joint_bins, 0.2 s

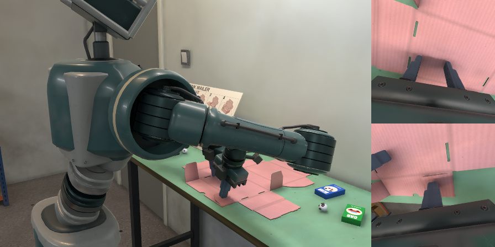R joints 73 36 -97 112 73 -62 81, 382 -46 21, 2 31 -95, -5 -95 -32, 0. L joints 80 25 -100 98 69 -75 77, 464 67 24, 16 0 -99, 1 -100 0, 50. Torso joints 381. Base. Camera -277 -779 504, 56 79 -25, 82 -58 -1

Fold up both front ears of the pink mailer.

127 126 128 125 128 128 128 0 126 157 140 135 155 136 94 24 128 128 128 128
